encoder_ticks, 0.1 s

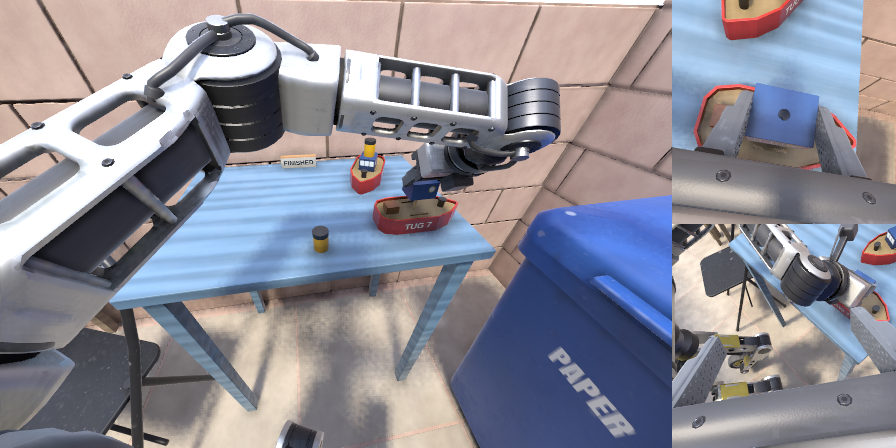R joints 118 64 -69 87 -36 95 -31, 373 -226 344, 8 80 -60, 99 -13 -5, 110. L joints 110 -7 -103 72 -111 91 102, 554 -44 104, 65 29 -70, 41 -91 0, 53. Torso joints 231. Base. Head 15 39. Camera 123 21 315, 75 19 -63, 25 -97 0
3390,2772,1257,3039,1638,3128,1698,110,3297,1972,880,2868,785,3084,3204,53,231,0,0,2048,2214,2494

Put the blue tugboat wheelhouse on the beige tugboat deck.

3387,2767,1255,3029,1636,3130,1694,110,3276,1971,851,2872,784,3052,3222,43,231,0,0,2048,2213,2494
